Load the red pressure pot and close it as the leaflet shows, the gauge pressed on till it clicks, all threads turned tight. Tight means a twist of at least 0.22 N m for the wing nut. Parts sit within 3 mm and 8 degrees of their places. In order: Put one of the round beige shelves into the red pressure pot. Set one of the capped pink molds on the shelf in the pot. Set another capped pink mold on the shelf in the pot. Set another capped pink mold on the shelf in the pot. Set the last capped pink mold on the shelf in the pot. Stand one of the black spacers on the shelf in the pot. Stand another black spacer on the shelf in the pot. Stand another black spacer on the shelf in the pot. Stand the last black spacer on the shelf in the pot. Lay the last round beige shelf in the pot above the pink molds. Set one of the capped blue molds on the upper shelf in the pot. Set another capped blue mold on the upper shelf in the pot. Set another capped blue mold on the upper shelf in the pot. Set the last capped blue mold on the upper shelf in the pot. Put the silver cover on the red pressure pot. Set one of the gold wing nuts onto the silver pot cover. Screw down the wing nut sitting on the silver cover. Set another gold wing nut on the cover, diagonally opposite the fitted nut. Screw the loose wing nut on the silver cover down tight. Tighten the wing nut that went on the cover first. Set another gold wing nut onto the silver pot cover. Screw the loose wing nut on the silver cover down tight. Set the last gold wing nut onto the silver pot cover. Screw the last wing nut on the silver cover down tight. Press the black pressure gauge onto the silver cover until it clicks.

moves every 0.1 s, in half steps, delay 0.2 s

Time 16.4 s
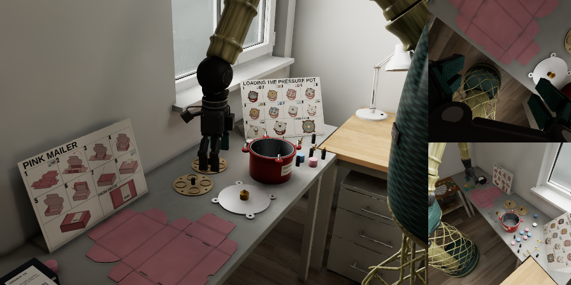C526 R499621470500600499524501597112e551463514

hold
B500500494
B500500479
B500500461
R503498505 B500500449
B500500445
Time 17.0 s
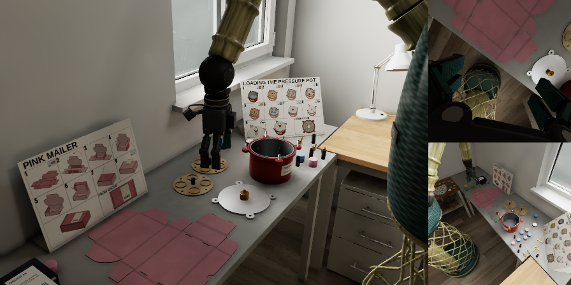C526 R501621475500600500528500596112e554463516

B500500450
B500500464
B500500483
R497500495
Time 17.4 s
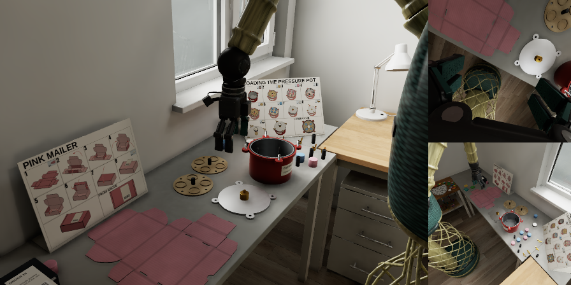C526 R512621497500600499542501591112e571463529

hold
hold
hold
hold
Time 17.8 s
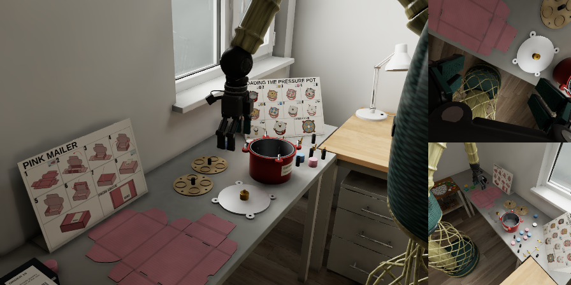C526 R513621498500600499544500590112e574463531

hold
hold
R494508513500500500460
R486518530500500500460
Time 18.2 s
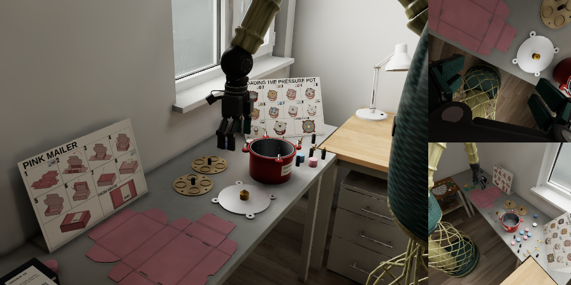C526 R513621498500600499544500590112e574463531

R473534554500500500460
R464548573500500500460
R459554584500500500474e483560558
R458554586e486566560
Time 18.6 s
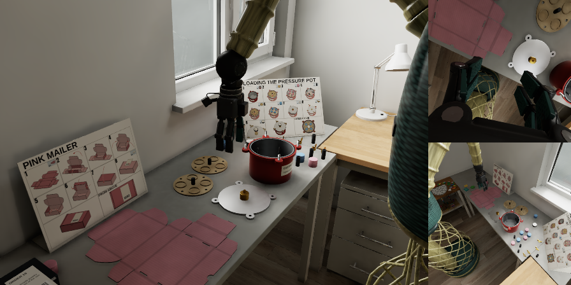C526 R509626507500600499543500590066e572467535

R458554586
R458554586
R456554587
R456554587e491570546
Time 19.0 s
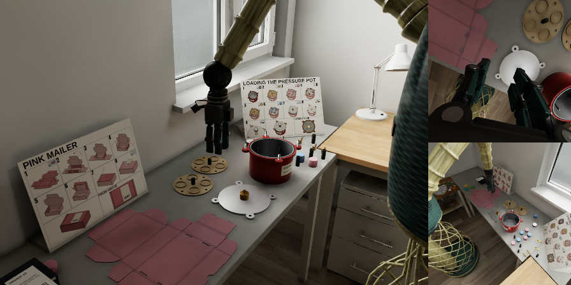C526 R500638526501600499543501590044e569481547

R458554586e492572544
R459554587e491574540
R456554587e490574534
R455554586e490578532
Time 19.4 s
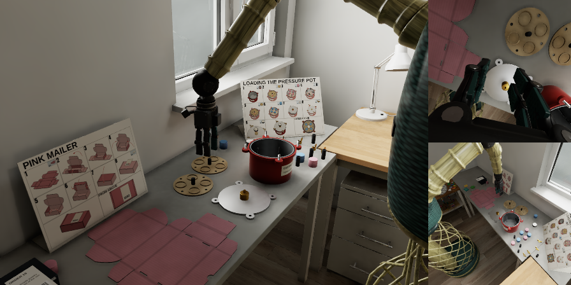C526 R491650545501600499543501590044e567497558

R456554584e490580529
R459556584e489582525
R464568573e485584516
R472576555e482582508
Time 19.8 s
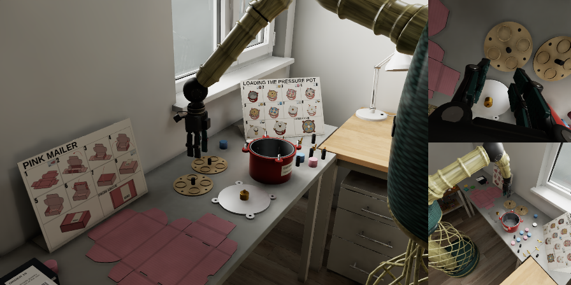C526 R482663564501600499543500590044e565514565

R483566531e485564502
R492544509e487542499
R497520497e494516497
Re494504497
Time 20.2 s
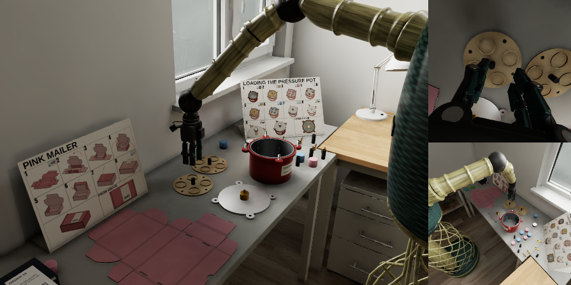C526 R477677575501600499543501590044e562532568

R500500497
hold
hold
hold
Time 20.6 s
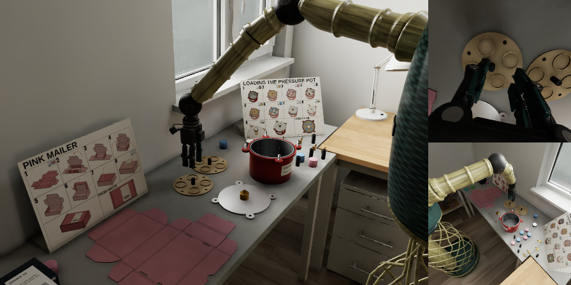C526 R477679574500600500543500590044e561534568

R500496497
hold
hold
hold
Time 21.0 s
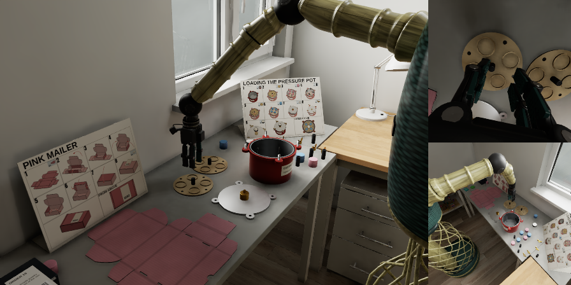C526 R477679574500600500543500590044e561534568

R501512490501500499490
R503526479
R504540474
R503546479
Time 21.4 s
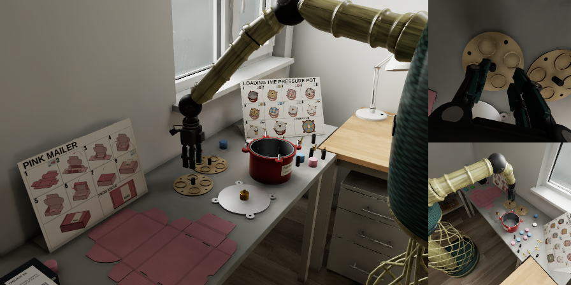C526 R477681573500600500543500590035e560534567

R502550489e488540495
R501548496
R500542500
R499532499
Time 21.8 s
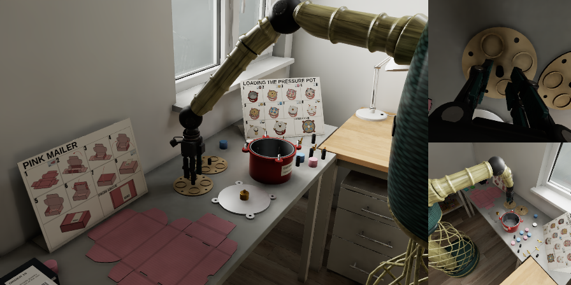C526 R478691569501600500543500590034e557540565

R499518499
hold
hold
R500498500500502500473
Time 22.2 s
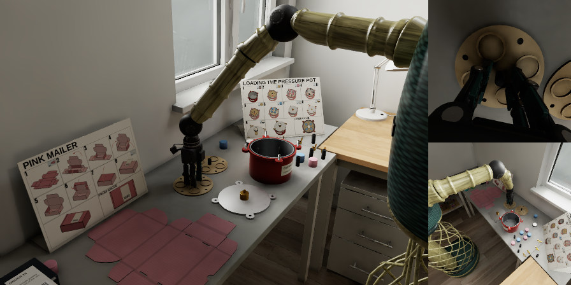C526 R478697569501600500543500590034e555547564

hold
hold
R501498499
hold
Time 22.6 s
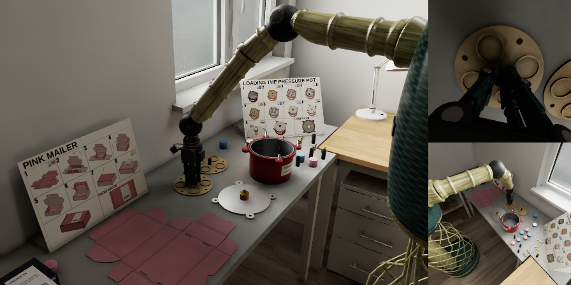C526 R478697569501600500544500590012e555547564

hold
hold
R499484499
R499464499
R501434499
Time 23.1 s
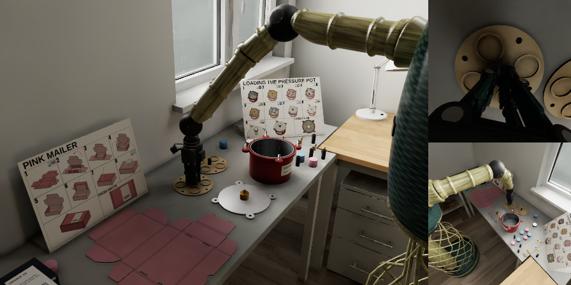C526 R478697569501600500544500590011e555547564

R503410497e525432514
R501396499
R506396500
R524404506
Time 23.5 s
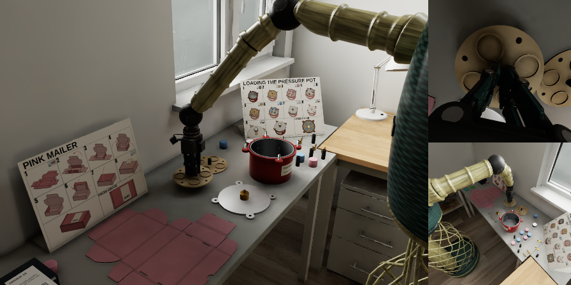C526 R478684569500600500544500590011e558536565

R549416512
R575440519e564434531
R592464523e570448536
R601478526499502499500
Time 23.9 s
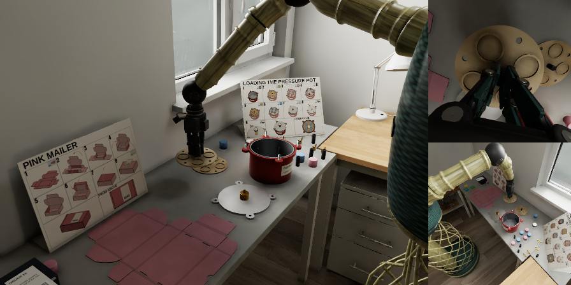C526 R483664571500600500544500590011e567518568

R599480525
R600478523500502500500
R600478523500502500500e574458526
R601478526500502497500e576462526
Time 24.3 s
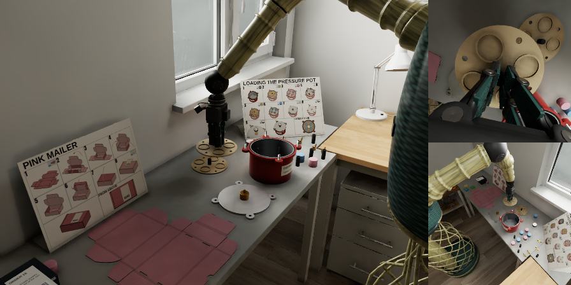C526 R504657576500600500545500589011e582506575

R601480526500502497500e576466523
R599480525e577466519
R599478525500502497500e579468517
R599478525e580470516
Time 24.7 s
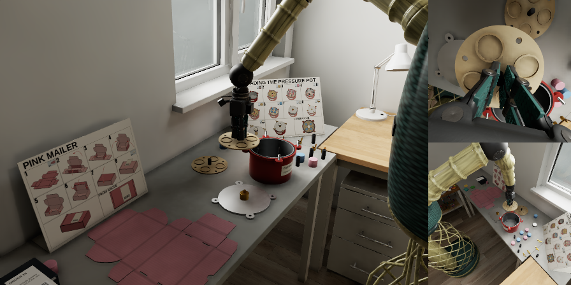C526 R526652582500600500546500589011e598498580

R598484523501502499500e577474513
R583506521e556488510
R565528518499502499500e526506510
R537538509500502497500e500516508
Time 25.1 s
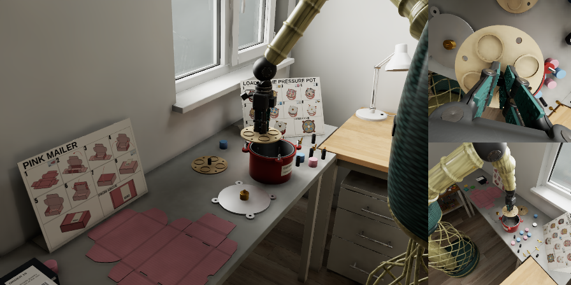C526 R547648587500600500547500588011e616491583

R513534504501502499500e485516505
R503518500
R500504497
hold
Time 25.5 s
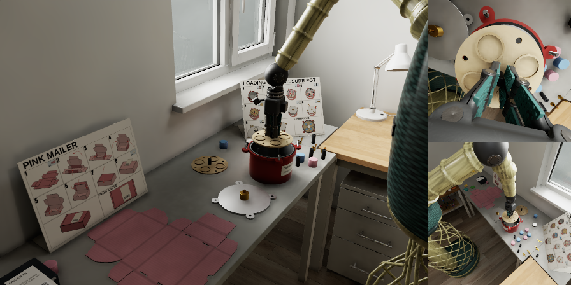C526 R557655590501600500549499587011e618494585

hold
R502500507
R502502513
R502506510499498501500
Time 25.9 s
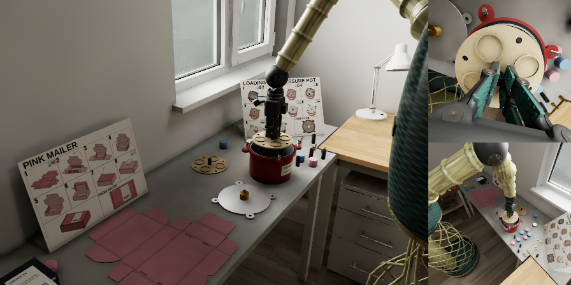C526 R557656589501600500549499587011e617494585

R502508504
R501504501501500501500
hold
hold
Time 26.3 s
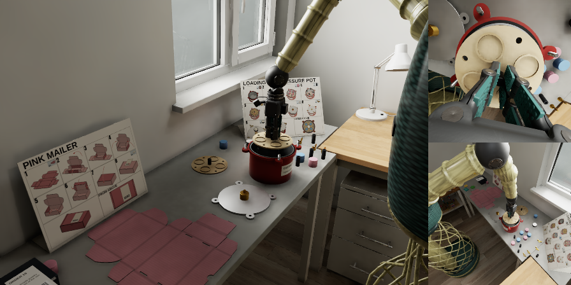C526 R558657592500600500548500588011e619496586

hold
R501514499
R500532500499500499500
R499550499e472536510
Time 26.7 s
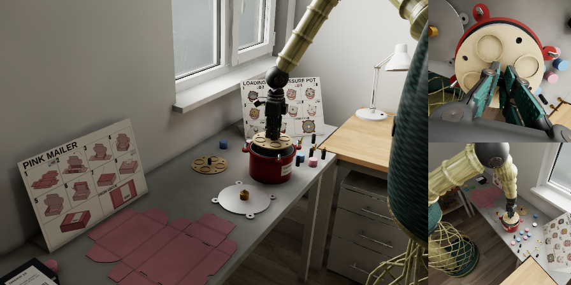C526 R557657592500600500548500588011e618495586

R499556499e466540507
R500546497e470530503
R501528499e482520502
R501518499e487514502
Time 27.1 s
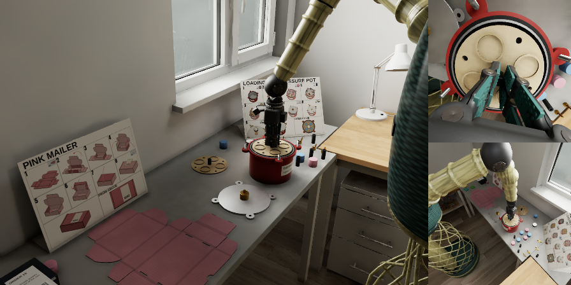C526 R557667592501600500548500588011e612502587

R501514499e490512502
R500508497e494506500
R499502499e497502500
hold
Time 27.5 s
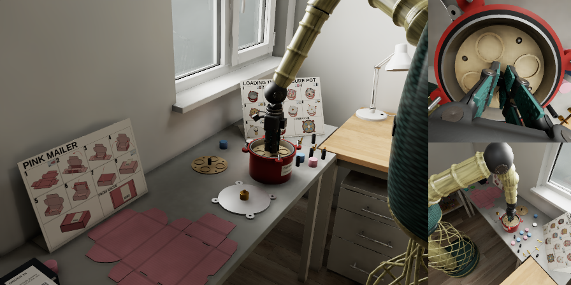C526 R558673592501600500548500588011e609506588

hold
R501514499
R500534500
R499554499e470540503
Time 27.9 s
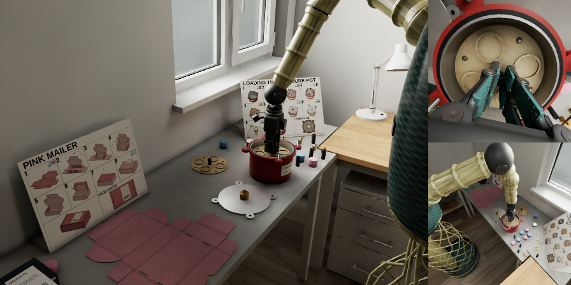C526 R557673592501600500548500588011e609506588

R499566499e465550503
R500562500e466548502
R500548500e469538499
R500532497e477526498
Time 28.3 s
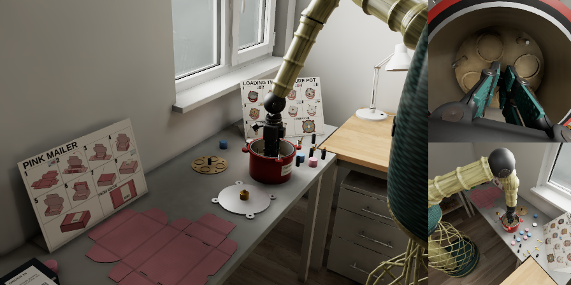C526 R557684592501600500548500588011e603515589

R500520497e487516499
Re497506500
hold
R500500500
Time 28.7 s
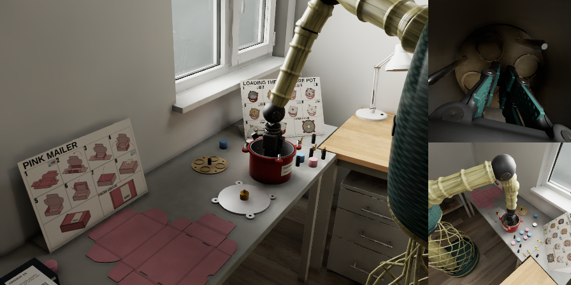C526 R557693592501600500548500588011e598521589

hold
R500500500500502500511
hold
hold
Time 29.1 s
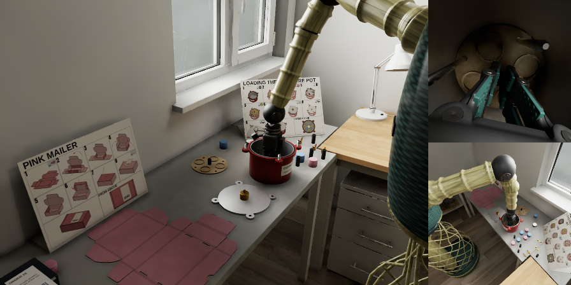C526 R557693592500600500548500588011e598521589

hold
R500496497
R500484497
R500468497
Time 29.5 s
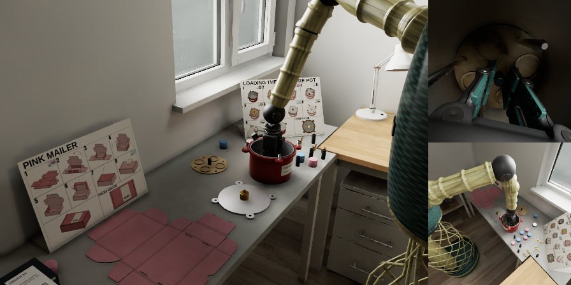C526 R557693592500600500549500587022e598522589

R500440497e533454500
R501416499e547438499
R501402499e556430497
R500400497e561432495
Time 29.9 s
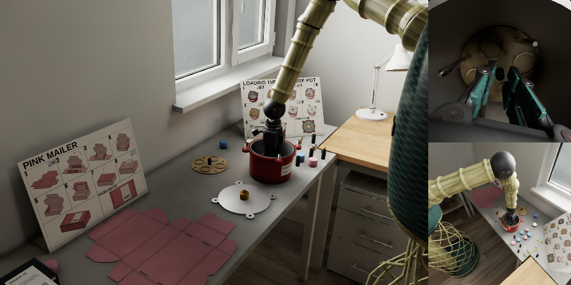C526 R557686592500600500549500587022e601516588

R499404499e561436493
R500412500500498500526e559444491
R500432500e546460493
R500456497e528476496
